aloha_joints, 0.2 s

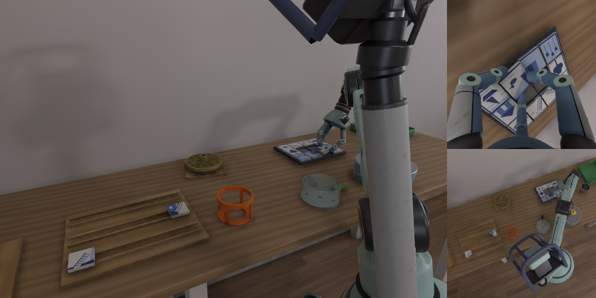R joints 68 37 65 32 95 -78, 308 -447 830, 19 44 -88, 97 3 22, 44, tips 0 -35 147, 16 10 142, -31 19 146. Torso joints 27. Base. Camera -61 614 1260, 60 -70 -39, -76 -64 -2
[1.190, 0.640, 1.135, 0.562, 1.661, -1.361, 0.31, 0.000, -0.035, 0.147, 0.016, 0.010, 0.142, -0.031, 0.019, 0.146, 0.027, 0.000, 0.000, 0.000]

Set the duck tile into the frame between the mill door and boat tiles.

[1.185, 0.646, 1.146, 0.556, 1.647, -1.355, 0.20, 0.000, -0.023, 0.143, 0.016, 0.009, 0.142, -0.020, 0.004, 0.141, 0.027, 0.000, 0.000, 0.000]
